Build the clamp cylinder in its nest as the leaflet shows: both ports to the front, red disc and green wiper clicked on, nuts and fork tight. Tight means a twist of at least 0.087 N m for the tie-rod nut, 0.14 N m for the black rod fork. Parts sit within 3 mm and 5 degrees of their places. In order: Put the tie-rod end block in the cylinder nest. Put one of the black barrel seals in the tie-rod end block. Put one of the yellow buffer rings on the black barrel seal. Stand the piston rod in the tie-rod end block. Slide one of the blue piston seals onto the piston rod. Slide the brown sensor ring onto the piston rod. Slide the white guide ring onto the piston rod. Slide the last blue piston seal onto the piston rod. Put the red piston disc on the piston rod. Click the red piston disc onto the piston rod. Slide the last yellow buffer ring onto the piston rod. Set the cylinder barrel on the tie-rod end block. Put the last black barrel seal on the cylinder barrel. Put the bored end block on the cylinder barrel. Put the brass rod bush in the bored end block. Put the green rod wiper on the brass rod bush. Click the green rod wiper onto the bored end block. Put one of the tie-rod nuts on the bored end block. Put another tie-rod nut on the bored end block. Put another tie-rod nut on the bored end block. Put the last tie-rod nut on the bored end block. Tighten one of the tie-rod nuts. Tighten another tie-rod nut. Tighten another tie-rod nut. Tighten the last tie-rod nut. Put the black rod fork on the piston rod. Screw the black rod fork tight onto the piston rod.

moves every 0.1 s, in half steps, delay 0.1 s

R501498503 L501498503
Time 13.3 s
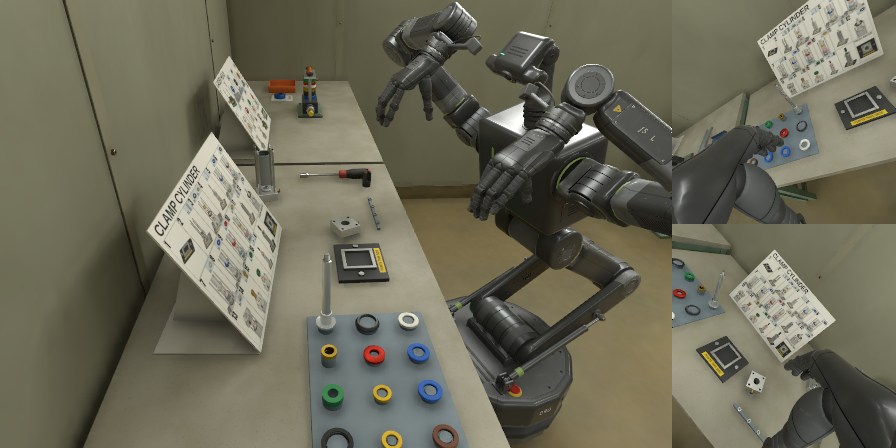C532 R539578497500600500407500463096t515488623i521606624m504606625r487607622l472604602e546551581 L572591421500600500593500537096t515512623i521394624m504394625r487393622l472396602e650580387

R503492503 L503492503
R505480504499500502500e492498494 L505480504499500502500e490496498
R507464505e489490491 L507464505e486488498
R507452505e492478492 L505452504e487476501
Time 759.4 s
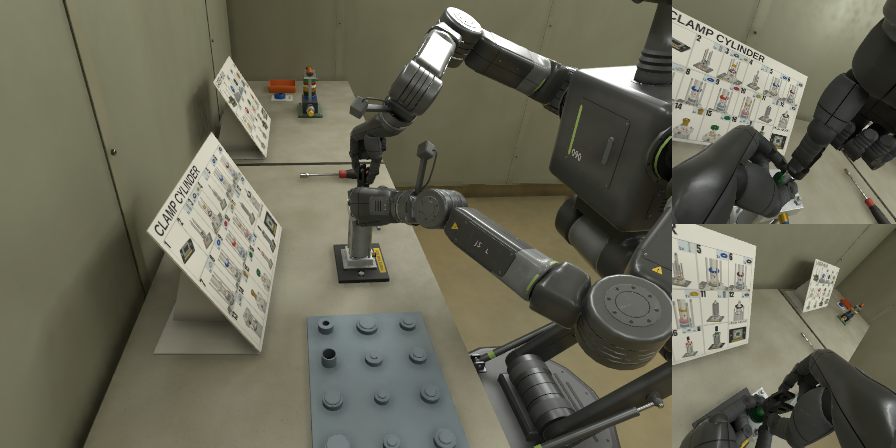C532 R512594454498600498448501586018t515523624i516568625m507545565r490542557l478541552e561535504 L512606453492542590600500509002t516466624i516442625m506455563r490457556l478458551e590595351

Rm500500506r500500504
Rr500500502l500500502
Ri500499500m500500502r500500502
hold
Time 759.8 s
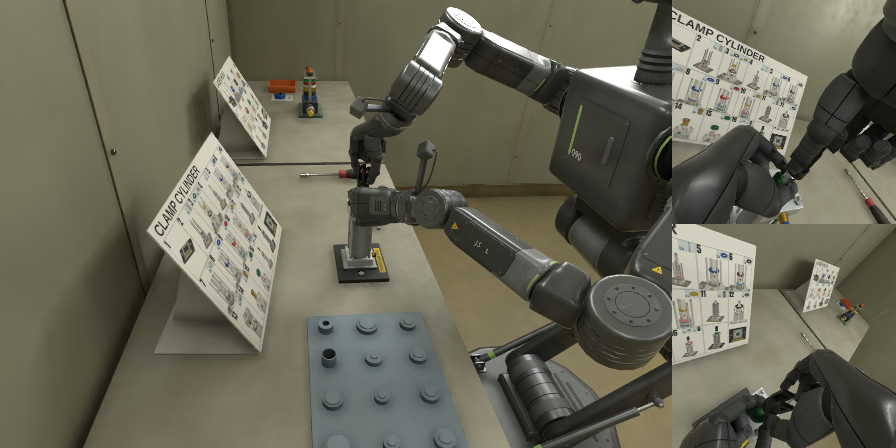C532 R512594454498600498448501586020t515522624i515572625m507543573r490540564l478540557e561535504 L512606453492542590600500509002t516466624i516442625m506455563r490457556l478458551e590595351

Rr500500502l501500502
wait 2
Rl500499501
R502498501500494500500
R502498501499460502500
R501498503501424503500e506480568
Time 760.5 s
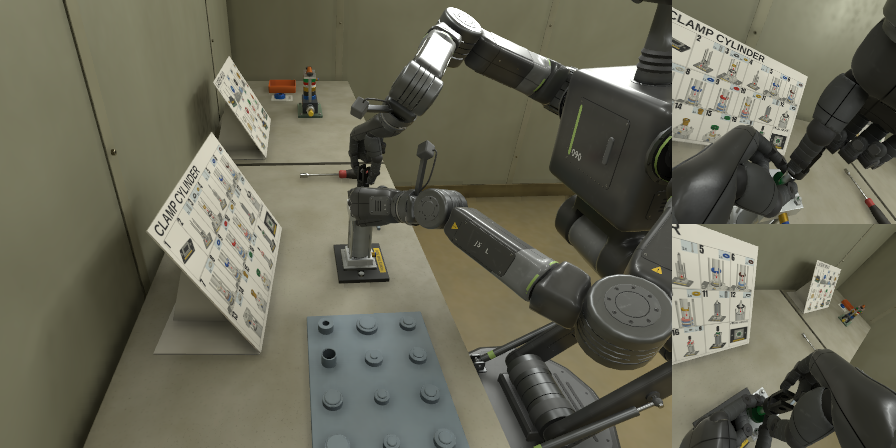C532 R512594454498600498445501583020t515522624i515571625m507543574r490540566l478539560e561535504 L512606453492542590600500508002t516466624i516442625m506455563r490457556l478458551e590595351

R502496505501402503500
R503496503501396503500
R504498502501396503500e509508597
R501500503501396503500
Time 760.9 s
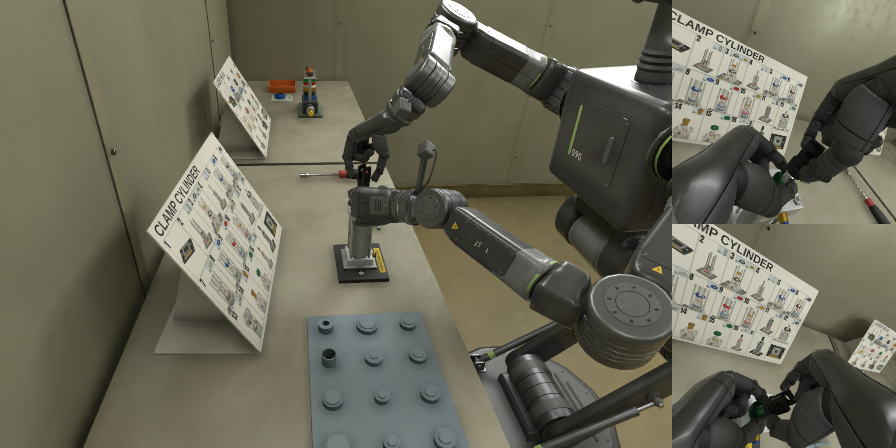C532 R512594454498600498405499531020t515522624i515571625m507543574r490540566l478539560e562532520 L512606453492542590600500509002t516466624i516442625m506455563r490457556l478458551e590595351

R501498503501396503500
R502498501501398503500e512532579
R502498501501404503500
R502496501501410503500
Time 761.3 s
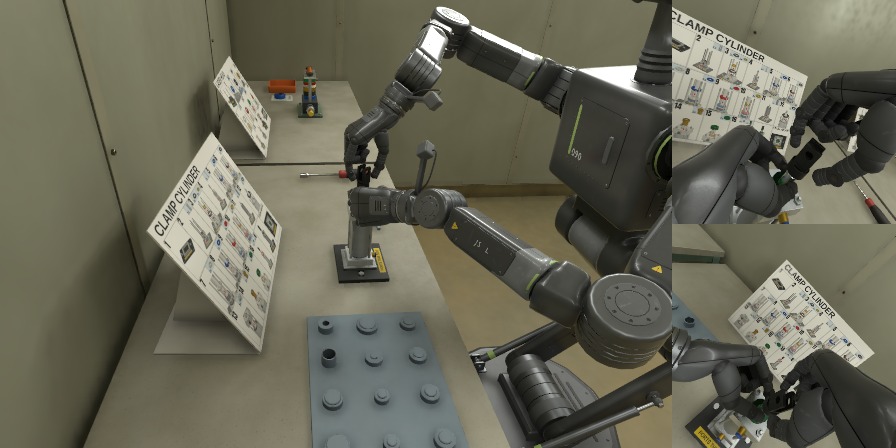C532 R512594454498600498409498460020t515522624i515571625m507543574r490540566l478539560e564537538 L512606453492542590600500509002t516466624i516442625m506455563r490457556l478458551e590595351

R502498501499414502500
R500498500499414502500
R500498500501410503500e481582498
R502498501501406503500e476590479
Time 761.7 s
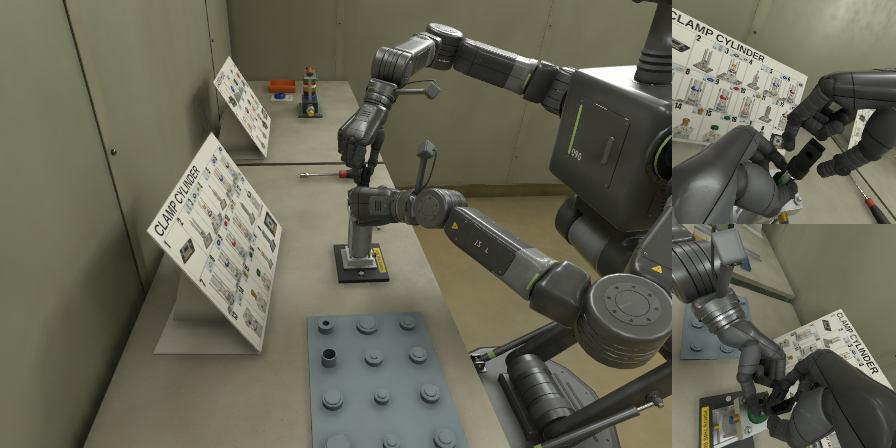C532 R512594454498600498448497414020t515522624i515571625m507543574r490540566l478539560e564546544 L512606453492542590600500509002t516466624i516442625m506455563r490457556l478458551e590595351

R502500501501404503500
R502498501501400503500
R503498499503396503500
R504498500503394503500
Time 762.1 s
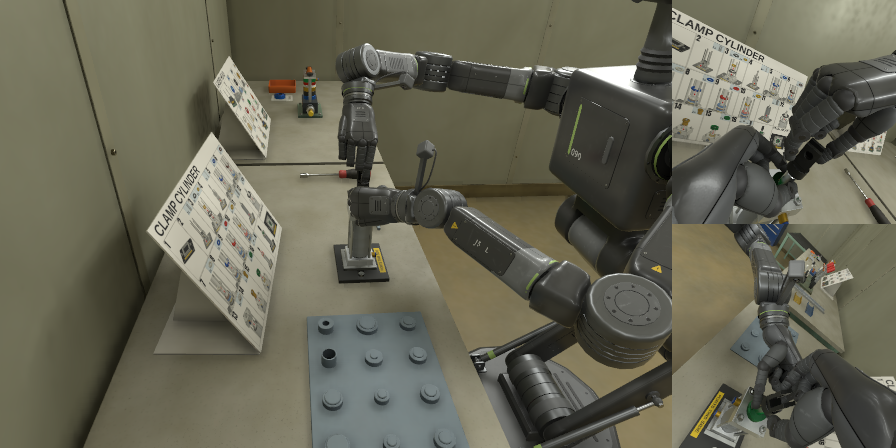C532 R512594454498600497514498401020t515522624i515571625m507543574r490540566l478539560e559560537 L512606453492542590600500509002t516466624i516442625m506455563r490457556l478458551e590595351

R505498498503404503500e483482386
R504498500501440503500
hold
R503496503502496501500
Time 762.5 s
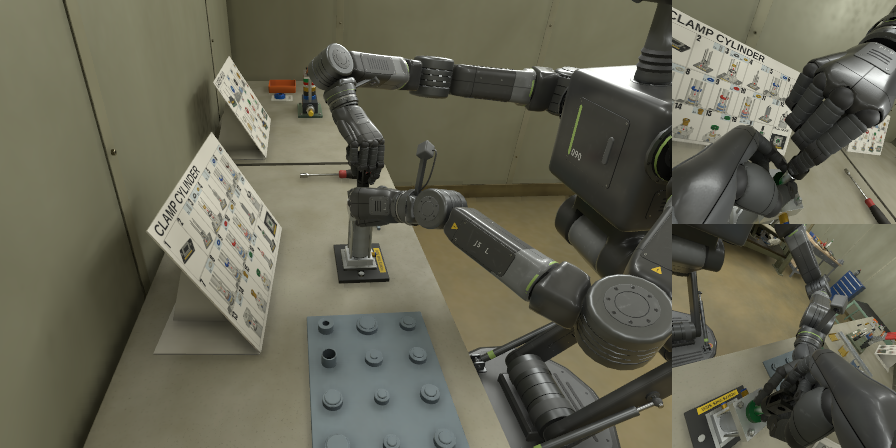C532 R512594454498600496563498422020t515522624i515571625m507543574r490540566l478539560e555559518 L512606453492542590600500508002t516466624i516442625m506455563r490457556l478458551e590595351

Rt500502500i500497500
Rt500504500i500496500
Ri500496500
Rt500503500i500496500
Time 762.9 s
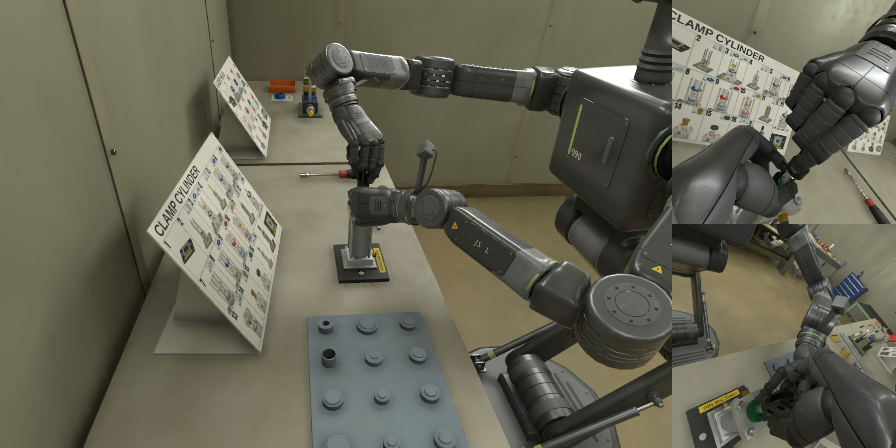C532 R512594454498600497563499423016t515525624i515568625m507543574r490540566l478539560e555559517 L512606453492542590600500508002t516466624i516442625m506455563r490457556l478458551e590595351

Rt500503500i500496500
Ri500496500
Rt500503500i500496500
Rt500503500i500495500
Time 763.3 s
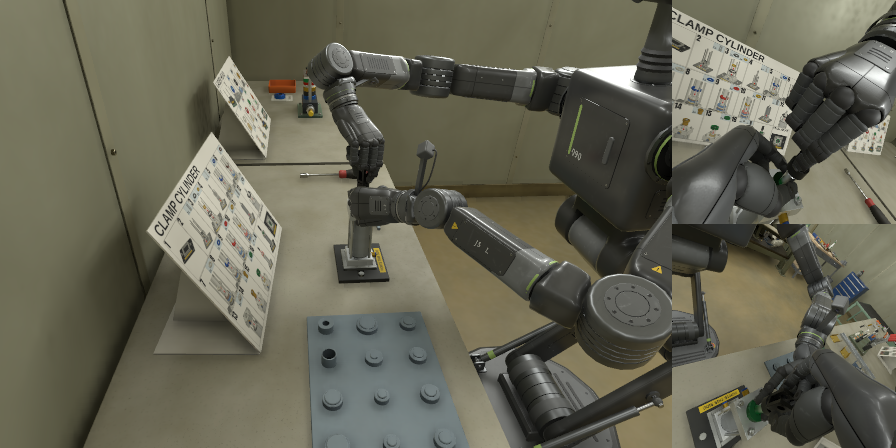C532 R512594454498600497563499422011t515528624i515564625m507543574r490540566l478539560e555558517 L512606453492542590600500509002t516466624i516442625m506455563r490457556l478458551e590595351

Rt500503500i500495500
Rt500503500i500500499
Ri501496499r500500499
Rt500506498i501492497m500500498r500500498l501501498
Rt501510497i502488497m500500497r500500497
Rm500500497r500500497l501501497 Lt505467484
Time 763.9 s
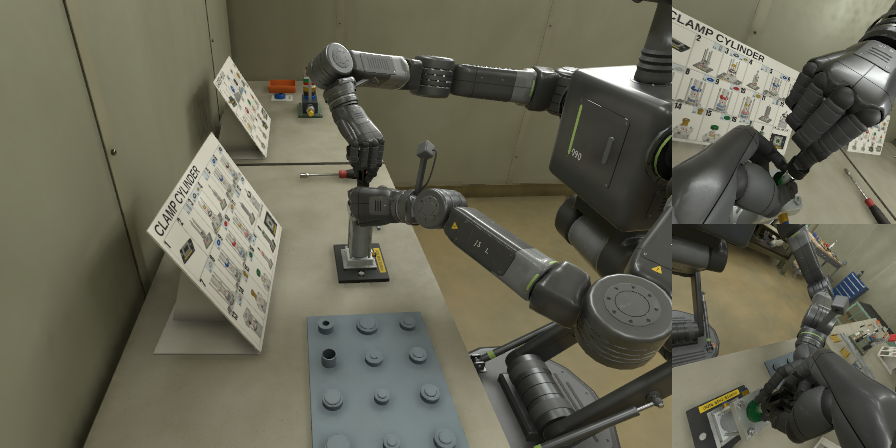C532 R512594454498600497563499422007t515530624i515561625m507543573r490540565l479539559e555558517 L512606453492542590600500508002t516466624i516442625m506455563r490457556l478458551e590595351

Ri502489497m500500497r500500497
Rt501510497m500500497r500500497l501500498
Rm500500497r500500497l500500498
Rm500500497l500500498
Rm500500497r500501497l500500498
hold
R501498503500508500500m500500497r500501497l500501498
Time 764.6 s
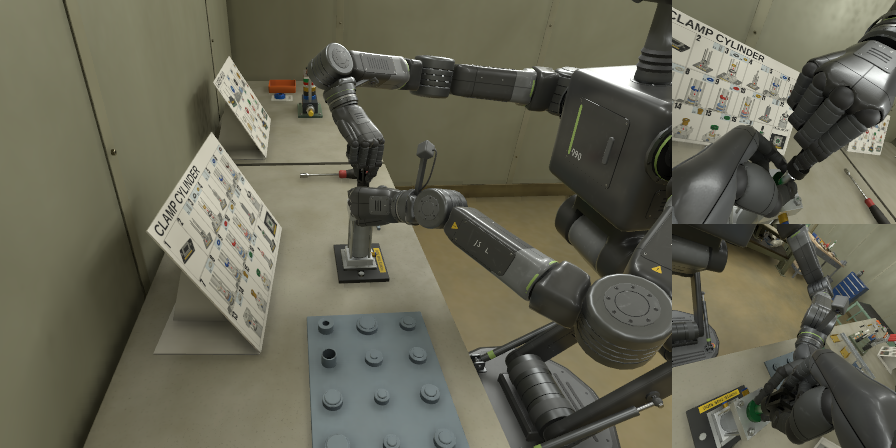C532 R512594454498600497563499422007t515531624i516561625m507544567r490540560l479540554e555559517 L512606453492542590600500509002t515466624i516442625m506455563r490457556l478458551e590595351

R501498503500544500500
R503498503498582499500e512506599
R502498505496602498500m500501498r500501498l500501498
R503498503496604498500
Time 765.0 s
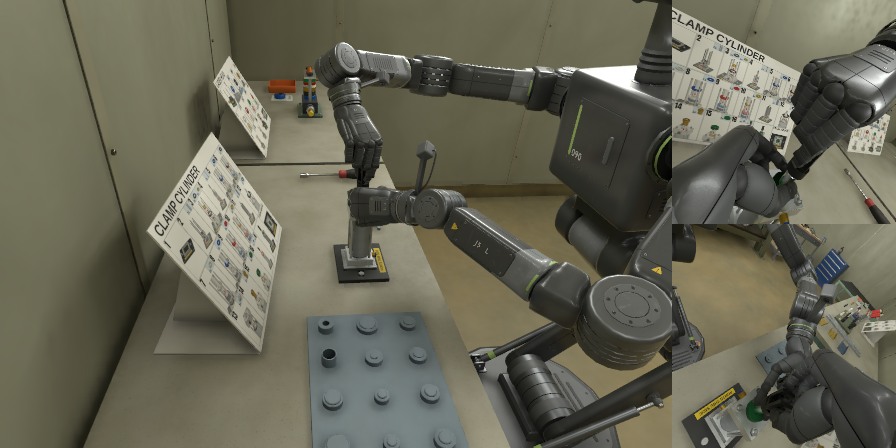C532 R512594454498600498539499408006t515531624i516561625m507544564r490541557l478541552e556559527 L512606453492542590600500508002t515466624i516442625m506455563r490457556l478458551e590595351

R504498502496602498500e529472580
R504498502496596498500
R502498501496594498500
R503498499496590498500
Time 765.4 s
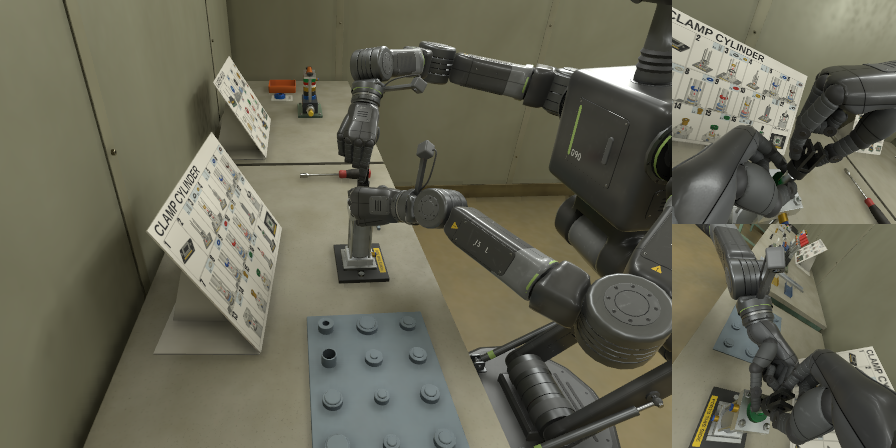C532 R512594454498600498471498404007t514531624i516561625m507545563r490542556l478542551e561554543 L512606453493542590600500508002t515466624i516442625m506455563r490457556l478458551e590595351

R504498500496588498500
R504498500496590498500e499470482
R503498499497594497500t503510498r500501500
R503498499499598497500
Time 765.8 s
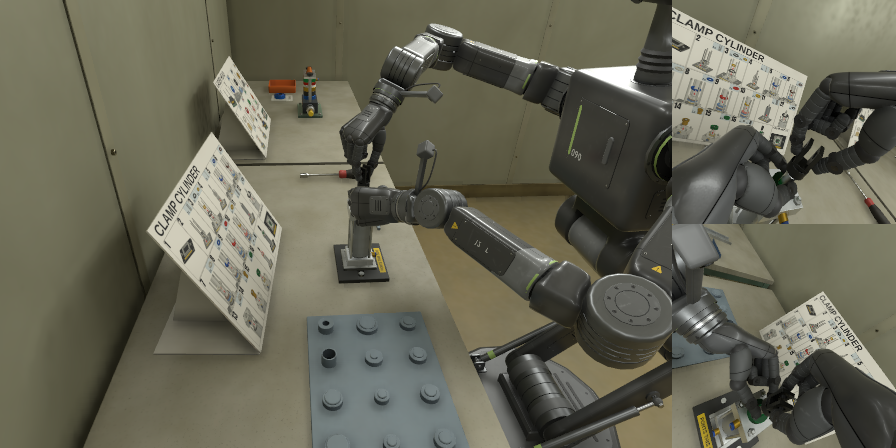C532 R512594454498600497421497439007t514531624i516561625m507545563r490542556l478542551e563546544 L512606453493542590600500508002t515466624i516442625m506455563r490457556l478458551e590595351

R503498499499602497500
R503498499499604497500
R503498499499606497500e485478407
R504498500499606497500e491474398
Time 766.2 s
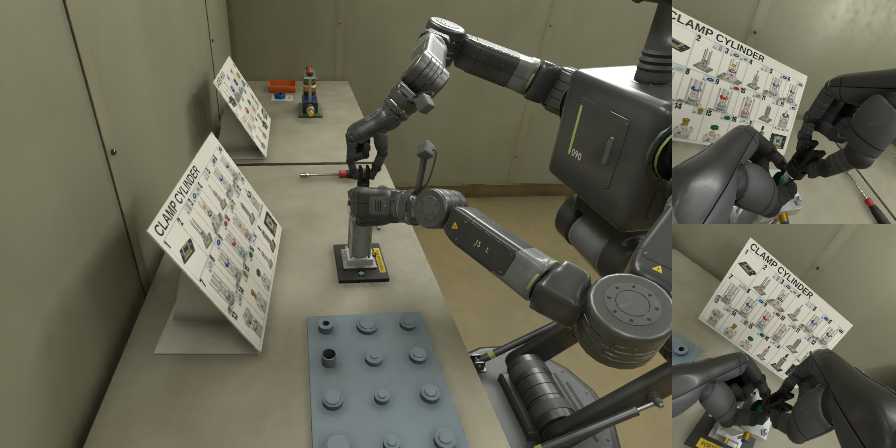C532 R512594454498600497400498505007t514530624i516560625m507545563r490543556l478542551e561541531 L512606453492542590600500508002t515466624i516442625m506455563r490457556l478458551e590595350

R504498500499604497500t504511497
R504496500499604497500e495500400
R504498500499592497500t503507498i501494498
R504498500499556497500t500502500i500499500
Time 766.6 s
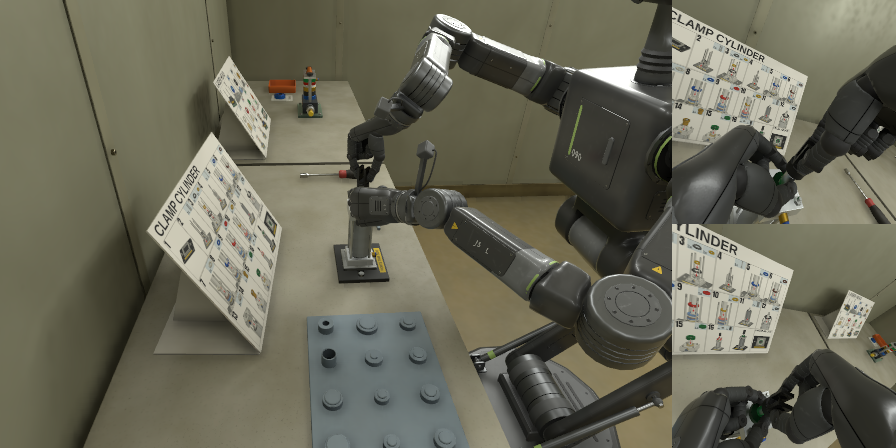C532 R512594454497600497429500570007t514530624i516560625m507545563r490543556l478542551e559539512 L512606453492542590600500508002t515465623i516442625m506455563r490457556l478458551e589595351

R504498500501522498500t500499500i500501500
Rt500498500i500501500
Rt501498500i500502500
Rt501497500i500502500
